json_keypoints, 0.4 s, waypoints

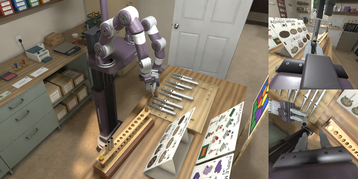R 361 -148 314, -4 26 -96, 70 -68 -21, 41. L 362 -60 213, 33 -94 4, -94 -33 -10, 17. Base. Camera 810 -1109 1147, -38 67 -63, 87 49 0
{"right": {"points": [365.2, -179.0, 429.9, 339.4, -126.6, 320.7, 382.3, -168.5, 307.7]}, "left": {"points": [322.8, 53.6, 207.5, 345.1, -65.7, 210.8, 379.7, -53.4, 214.6]}, "base": [0.0, 0.0, 0.000]}

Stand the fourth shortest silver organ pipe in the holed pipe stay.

{"right": {"points": [364.8, -132.5, 436.8, 343.3, -72.2, 330.7, 381.5, -117.5, 315.0]}, "left": {"points": [324.9, 60.5, 201.7, 343.3, -58.7, 210.6, 372.6, -49.9, 214.9]}}
